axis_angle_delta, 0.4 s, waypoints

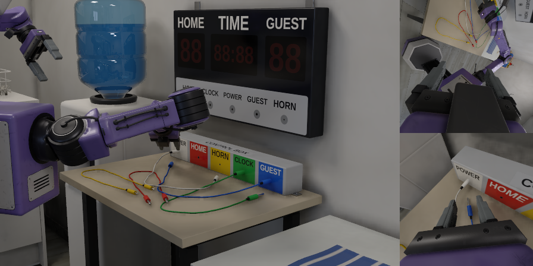R 625 -286 878, 76 12 -64, 16 -99 1, 46. L 464 60 1150, -22 -67 -71, -19 -69 70, 94. Camera -1030 -910 1305, 93 29 -21, 30 -95 0

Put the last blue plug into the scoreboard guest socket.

right position: -0.4 -0.2 -0.4; rotation: 0.02 -0.03 1.00 2.8; gripper: 4.7
left position: 0.0 0.0 0.0; rotation: 0.04 -0.07 1.00 0.2
